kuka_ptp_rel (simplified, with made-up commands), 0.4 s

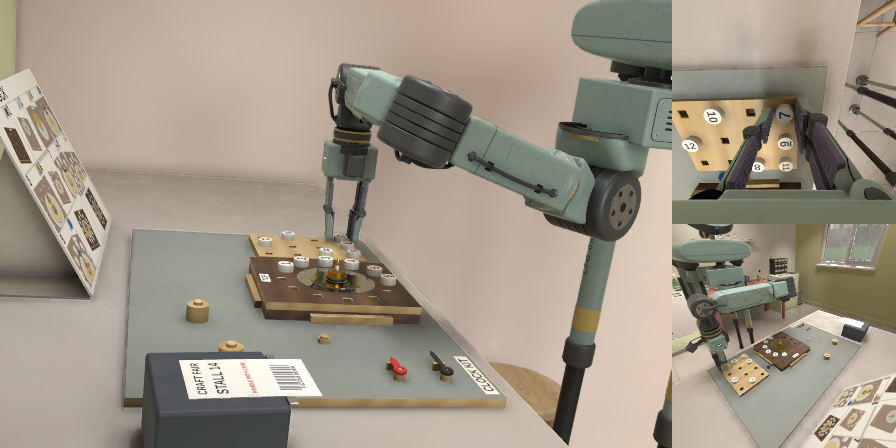R joints -27 106 80 121 71 90 -5, 544 -239 46, 0 0 -100, -100 2 0, 29. Torso joints 617. Base. Camera 890 1080 383, -24 -94 -24, -97 22 11

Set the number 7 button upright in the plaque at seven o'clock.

PTP_REL {A1 -0.04, A2 -0.05, A3 0.08, A4 0.05, A5 0.08, A6 -0.07, A7 -0.01}
GRIP(0.3)
